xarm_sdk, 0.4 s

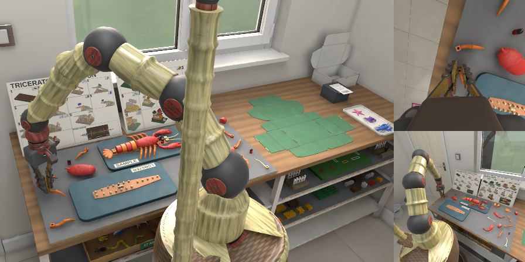R 623 243 51, 0 0 -100, 12 -99 0, 12. Base. Camera -407 604 1000, 56 -61 -56, -69 -72 9
arm.set_servo_cartesian([622.9, 243.3, 50.7, 180.0, -0.3, 6.8])
arm.set_gripper_position(77)
base.move(0.0, 0.0, 0.0)

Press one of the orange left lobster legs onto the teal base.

arm.set_servo_cartesian([597.1, 205.4, 109.4, 180.0, 0.3, 4.5])
arm.set_gripper_position(0)
base.move(0.2, 0.1, 0.0)
